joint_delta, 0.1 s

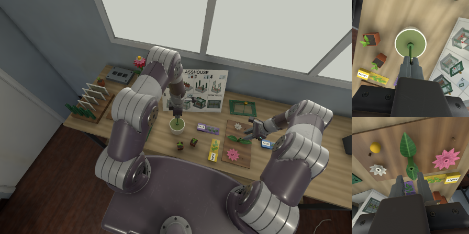R joints 22 75 12 69 33 36 38, 481 -282 927, -1 35 -94, -100 -1 0, 28. L joints -7 50 24 88 1 18 112, 458 140 1000, -1 0 -100, 96 28 -1, 5. Torso joints 936. Base. Camera 9 18 1795, 48 14 -87, 28 -96 0

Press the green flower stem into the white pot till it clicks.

R494546505466518479488500 L499498500501494500507495 B500500500
